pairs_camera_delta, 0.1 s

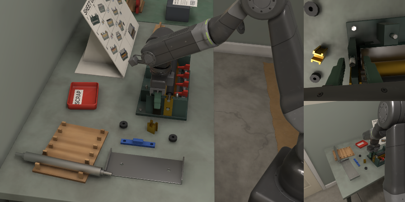R 20 0 1333, -5 77 63, 12 -62 77, 35. Base. Camera 901, 5 -78 -63

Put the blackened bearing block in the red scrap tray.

position x=+0 y=+8 z=+7 rotation rx=+0.0 ry=+0.0 rz=+0.0 | base forward=+0 left=+0 turn_left=+0.0
